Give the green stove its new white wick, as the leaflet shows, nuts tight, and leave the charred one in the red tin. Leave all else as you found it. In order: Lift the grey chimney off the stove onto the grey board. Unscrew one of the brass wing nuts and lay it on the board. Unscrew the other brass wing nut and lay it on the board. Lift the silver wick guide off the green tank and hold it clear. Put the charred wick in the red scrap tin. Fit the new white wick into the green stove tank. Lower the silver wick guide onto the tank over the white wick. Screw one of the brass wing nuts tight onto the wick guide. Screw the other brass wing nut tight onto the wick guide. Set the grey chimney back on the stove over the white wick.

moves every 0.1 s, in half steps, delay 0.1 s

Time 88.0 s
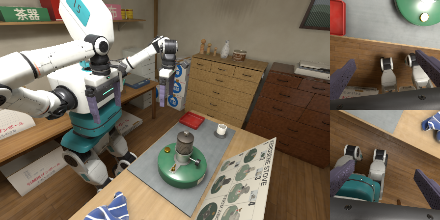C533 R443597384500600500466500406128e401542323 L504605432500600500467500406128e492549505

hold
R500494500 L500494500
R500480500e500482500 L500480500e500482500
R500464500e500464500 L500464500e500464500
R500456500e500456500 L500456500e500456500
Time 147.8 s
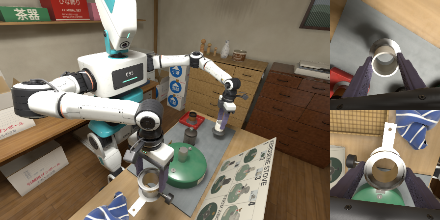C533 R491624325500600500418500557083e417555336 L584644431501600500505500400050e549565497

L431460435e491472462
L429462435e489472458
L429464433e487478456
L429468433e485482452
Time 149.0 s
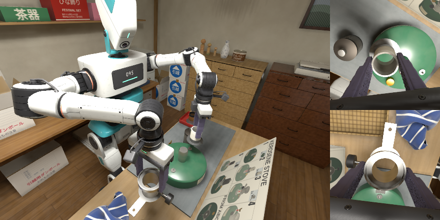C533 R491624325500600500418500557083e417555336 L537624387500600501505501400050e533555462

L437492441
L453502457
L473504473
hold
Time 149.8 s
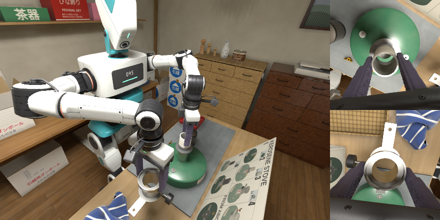C533 R491624325500600500418500557083e417555336 L526624376500600500505500400050e525556452

L500512502
L500520500
L500528500
L500532500
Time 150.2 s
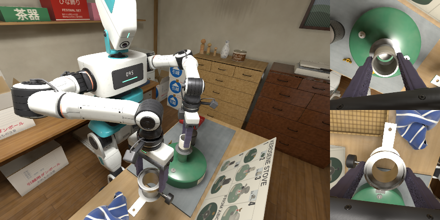C533 R491624325500600500418500557083e417555336 L526627377500600500505500400050e525556452

L500534500
L500540500
L500546500
L500546500
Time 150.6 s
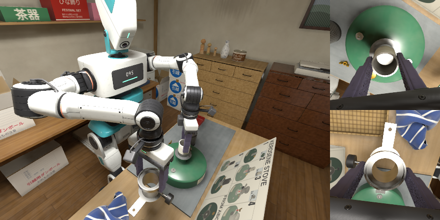C533 R491624325500600500418500557083e417555336 L526637377500600500504500400050e527561451

L500542500
L500532500
L500520500
hold
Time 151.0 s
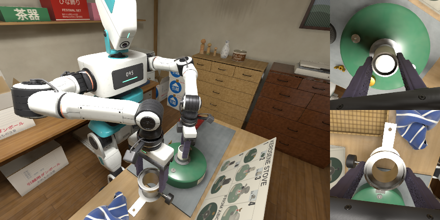C533 R491624325500600500418500557083e417555336 L526644376500600500505500400050e527565451

L500502502
hold
hold
L500502500500500500525
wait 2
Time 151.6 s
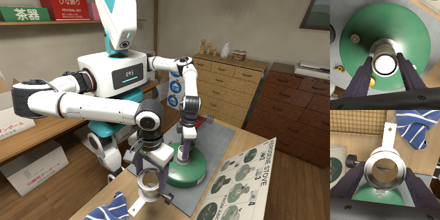C533 R491624325500600500418500557083e417555336 L526645377500600500505500400063e527565451

hold
hold
hold
L500484500
L500454500
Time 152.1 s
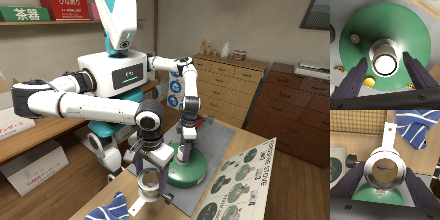C533 R491624325500600500418500557083e417555336 L526645377500600500505500400075e527565451

R506498510 L508438516
R517494526 L523440542
R533492547 L539454565
R545488565 L548468579
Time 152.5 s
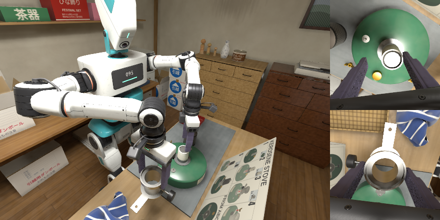C533 R494623329500600500418500557083e418555337 L529632382500600500505500400075e530559456

R550488575 L550478587
R552488579e551484527 L550484589e538480585
R552490581e553484531 L552490589e532484583
R552490579e555488533 L552492589e526492583
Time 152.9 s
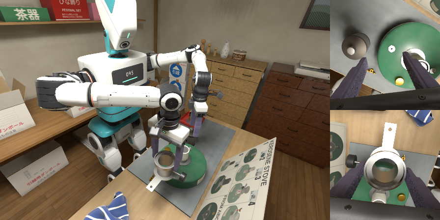C533 R506621348500600500418500557083e431551343 L542627404500600499505499400075e541553479

R554492581e557492535 L552494589e522498582
R554492581e557494539 L552494587e518500582
R554494579e557496543 L550498589e512504580
R552500577e555500547 L550500589e508508580
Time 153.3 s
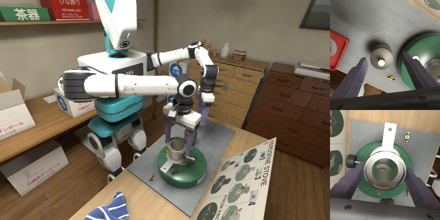C533 R518619365500600500418500557083e445550352 L553627423500600499505499400075e546553498

R543506567 L552500589e504510578
R531512547 L552502589e500512576
R519512526 L550506587e497514572
L550510585e495518566
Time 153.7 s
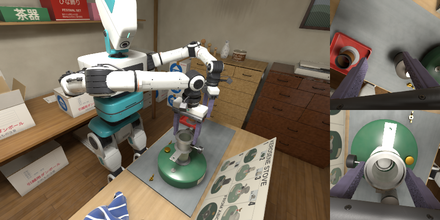C533 R526621377500600500418500557083e453551359 L565627443500600499504499400075e546556516

L544512573e493516556
L531518555
L517516532
R500498500 L508508512
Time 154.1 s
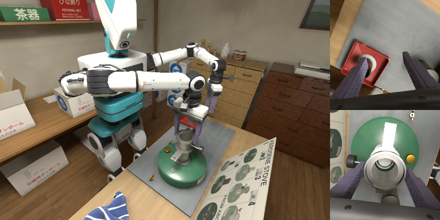C533 R526621377500600500418500557083e453551359 L572630455500600499504499400075e544559525

hold
hold
hold
R500504500
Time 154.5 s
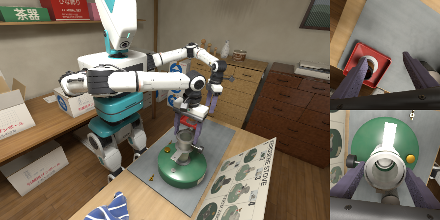C533 R526621377500600500418500557083e453551359 L572631455500600500504500400075e545559525

R500512498
R500522498
R500528500
R500536502
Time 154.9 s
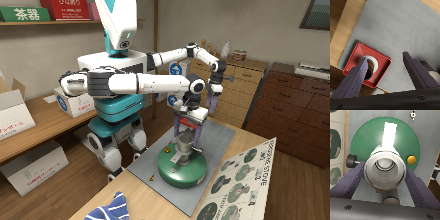C533 R526626376500600500418500557083e453553358 L572631455500600500505500400075e545559525

R500542500
R500544500
R500544500
R500538500
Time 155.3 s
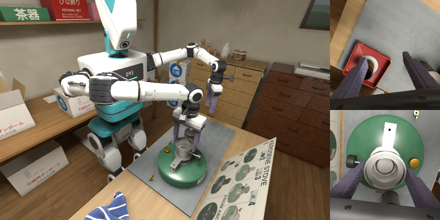C533 R526635377500600500418500557083e454558357 L572631455500600500505500400075e545559525

R500532500
R500524500
R500518500
R500508500
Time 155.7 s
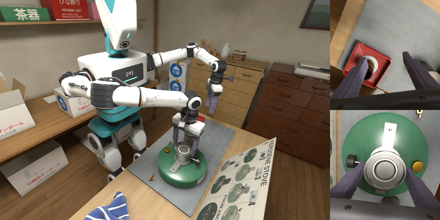C533 R526641377500600500418500557083e454560357 L572631455500600500505500400075e545559525

R500502500
hold
hold
R500500500500500500521
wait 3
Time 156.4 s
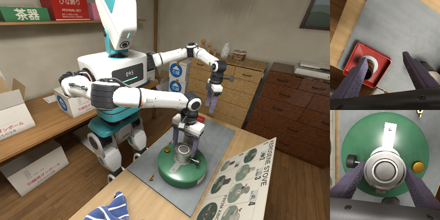C533 R526642376500600500418500557098e454561357 L572631455500600500505500400075e545559525

hold
hold
R500488500
R500466500
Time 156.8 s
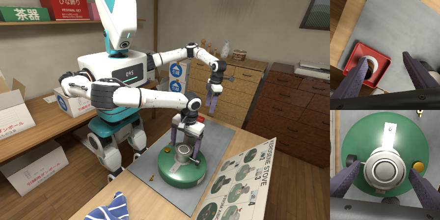C533 R526641377500600500418500557104e454561357 L572631455500600500505500400075e545559525

R494450516500496500500
R485448546500488500500
R474464573500480500500
R468490591500478500500
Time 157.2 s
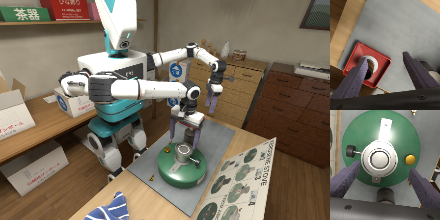C533 R523631386501600500413501550104e453555358 L572631455500600500505500400075e545559525

R466516597500480502500e512486520
R468536595500480502500
R470554587500478500500
R472572575502478500500
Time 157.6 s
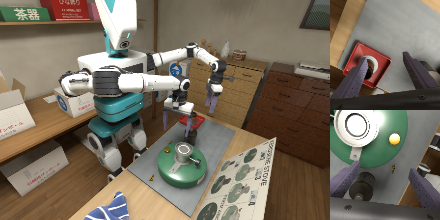C533 R516638406500600499406501535104e457554362 L572631455500600500505500400075e545559525

R481584556502480500500
R489594536502480500500
R494590520502482500500
R498572508500486500500
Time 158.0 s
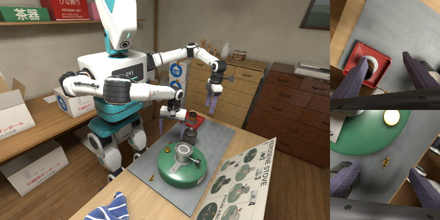C533 R513655415500600500403500522104e461561365 L572631455500600500505500400075e545559525

R500544502500490500500
R500518498
hold
hold
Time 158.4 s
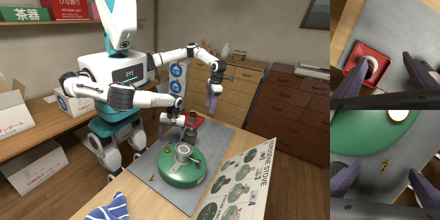C533 R513663415500600500401500517104e463568366 L572631455500600500505500400075e545559525

hold
R500514502500502500460
R500530502500504500460
R500532500500502500460
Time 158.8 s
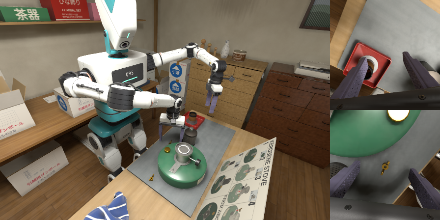C533 R513665415500600500402500517104e463568366 L572630455500600500505500400075e545559525

R498524500500500500460
R498514500500500500460
R500504500500500500470
hold
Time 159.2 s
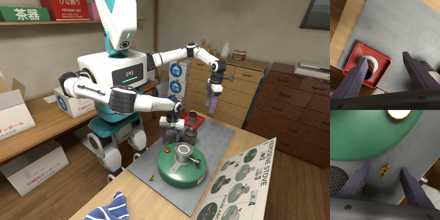C533 R512670415500600500402500518064e464571367 L572631455500600500505500400075e545559525

hold
hold
hold
R500500500500500500465
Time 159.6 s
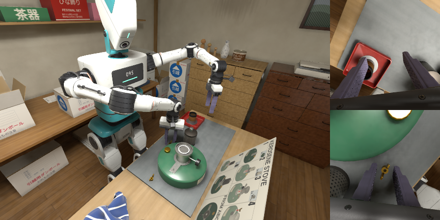C533 R512670415500600500402500518034e464571367 L572631455500600500505500400075e545559525

hold
hold
hold
R500494500
R500486500
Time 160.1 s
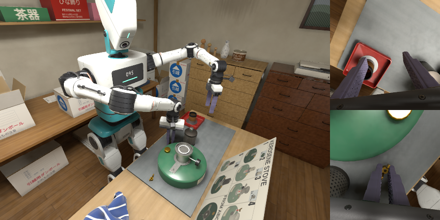C533 R512670415500600500402500518013e464571367 L572631455500600500505500400075e545559525

R502464498500498498500
R506436496500492500500e490462494
R514420486500486502500e490458496
R531416473500484500500e490462496
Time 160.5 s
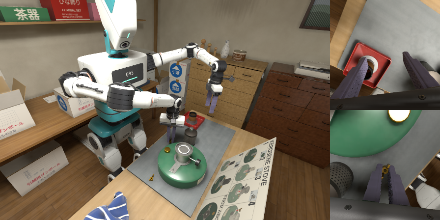C533 R513659414500600500401500514013e462564366 L572631455500600500505500400075e545559525

R547428459500484500500
R561448445500484500500
R571474439500484500500
R573498438500484500500 L500500500
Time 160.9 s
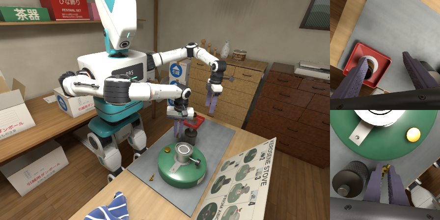C533 R525645404500600500400500502013e462563366 L572631455500600500505500400075e545559525

R563514445498484500500
R547522459498488498500
R529520475
R512510488498498498500
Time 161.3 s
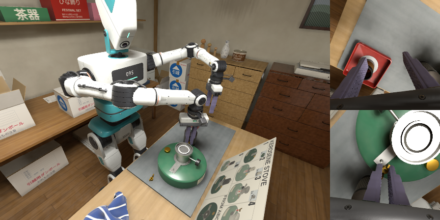C533 R536648395499600501400499492013e466568370 L572631455500600500505500400075e545559525

hold
R500500502
hold
hold
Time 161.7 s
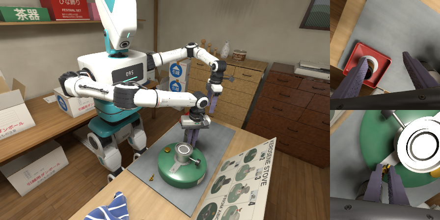C533 R537649393500600500400500491013e467569371 L572630455500600500505500400075e545559525

R500504500
R500506500
R500510502
R500512502
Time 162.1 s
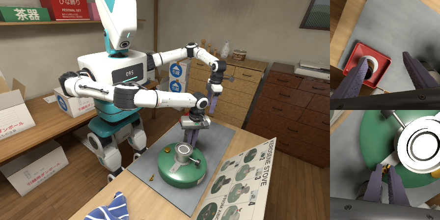C533 R537650393500600500400500491013e467570371 L572631455500600500505500400075e545559525

R500512500
R500510500500506500500
R500506500500544500500
R500506500500586500500
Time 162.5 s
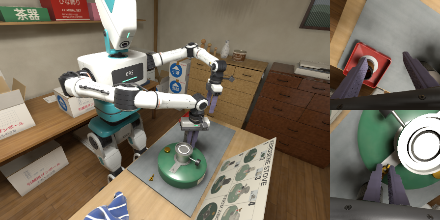C533 R537652393500600500400500505013e467571372 L572630455500600500505500400075e545559525

R500506500500606500500
R500506500500602500500
R500506500500564500500
hold
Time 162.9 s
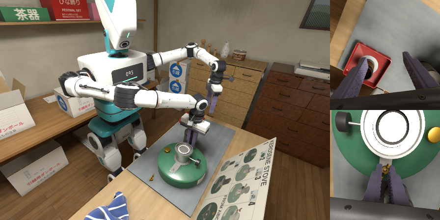C533 R537652393500600500423500563013e467570372 L572630455500600500505500400075e545559525

R500506500500504500500
hold
R500506500500500500521
hold
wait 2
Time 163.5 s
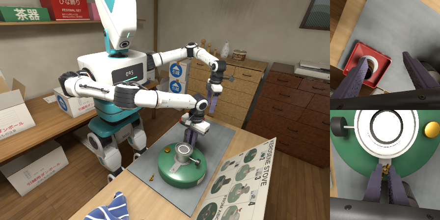C533 R537652393500600500425500566013e467570372 L572630455500600500505500400075e545559525

hold
R500498500
R496498498
R482492484500488500500e482480478
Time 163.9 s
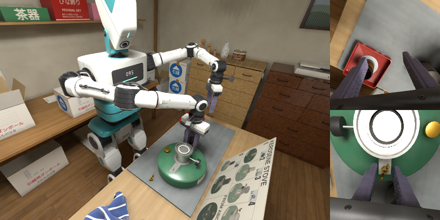C533 R537653393500600500425500566034e467570372 L572630455500600500505500400075e545559525

R465486475500476500500e471472459
R450490497500482500500
R447496527
R477500544
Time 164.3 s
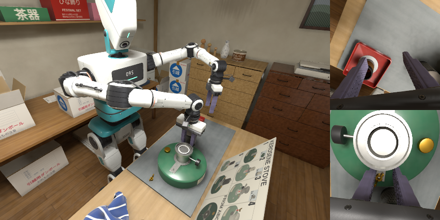C533 R530651391501600500418500558034e462565365 L572630455500600500505500400075e545559525

R511500550
R529500549
R537500545
R546502509
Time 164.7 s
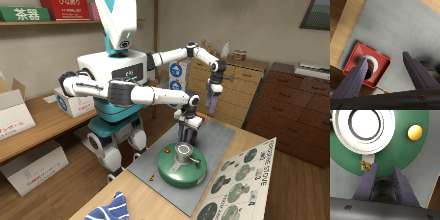C533 R531650402500600500418500557034e466566372 L572631455500600500505500400075e545559525

R551502473
R525502455
R491500452
R469500451
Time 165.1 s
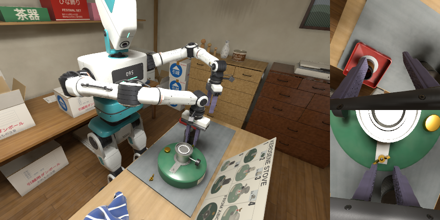C533 R538651397500600500418500557034e467568372 L572631455500600500505500400075e545559525

R461500455
R452500489
R451502525
R475502545
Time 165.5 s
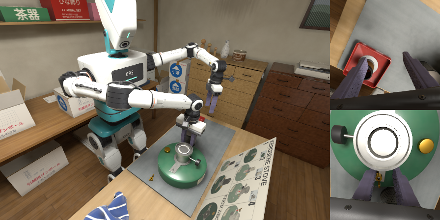C533 R529651392501600500418501557034e461565363 L572631455500600500505500400075e545559525

R509500550
R531500551
R537500543
R546500509
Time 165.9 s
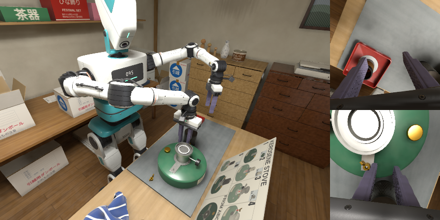C533 R531651402500600500418500557034e466567371 L572631455500600500505500400075e545559525

R551500475
R525500457
R491500452
R469502449
